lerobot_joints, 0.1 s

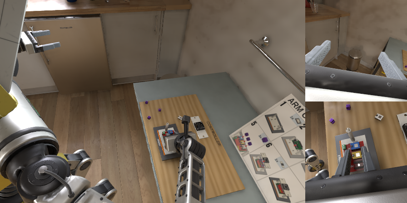R joints 76 76 -93 106 -69 40 -43, 462 -259 65, 36 57 -74, 85 -53 0, 24. L joints -20 23 65 142 -102 64 -18, 339 413 254, 99 -8 -14, -9 -100 -3, 110. Torso joints 343. Base. Camera 112 -441 726, 49 43 -76, 71 -71 5
{"right_j1.pos": 76.4, "right_j2.pos": 75.7, "right_j3.pos": -92.9, "right_j4.pos": 106.0, "right_j5.pos": -69.4, "right_j6.pos": 39.7, "right_j7.pos": -43.0, "right_grip.pos": 22, "left_j1.pos": -20.2, "left_j2.pos": 22.5, "left_j3.pos": 64.8, "left_j4.pos": 142.4, "left_j5.pos": -102.3, "left_j6.pos": 64.3, "left_j7.pos": -18.3, "left_grip.pos": 100, "t1.pos": 342.5, "forward.pos": 0.0, "left.pos": 0.0, "turn_left.pos": 0.0}

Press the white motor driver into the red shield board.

{"right_j1.pos": 78.0, "right_j2.pos": 76.2, "right_j3.pos": -92.7, "right_j4.pos": 107.4, "right_j5.pos": -72.1, "right_j6.pos": 40.5, "right_j7.pos": -38.3, "right_grip.pos": 31, "left_j1.pos": -20.2, "left_j2.pos": 22.5, "left_j3.pos": 64.9, "left_j4.pos": 142.4, "left_j5.pos": -102.3, "left_j6.pos": 64.3, "left_j7.pos": -18.3, "left_grip.pos": 100, "t1.pos": 342.6, "forward.pos": -0.1, "left.pos": 0.0, "turn_left.pos": 0.0}
